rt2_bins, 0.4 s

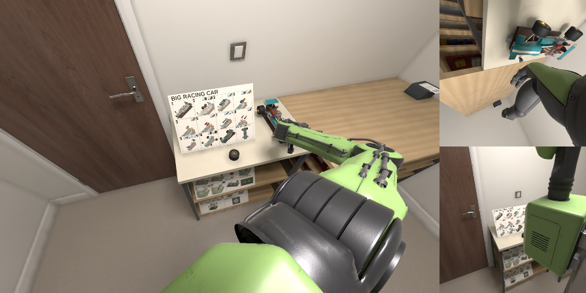R 254 -714 155, -56 -83 -5, 66 -40 -64, 65, tips 15 7 124, 24 87 126, 7 87 125, -10 40 66. Base. Head -38 52. Camera 109 -47 712, 49 -38 -79, -61 -79 0

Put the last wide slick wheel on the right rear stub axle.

0 174 142 122 140 100 177 79 128 128 128 128 128 128 128 128 128 128 128 128 128 128 128 128 128
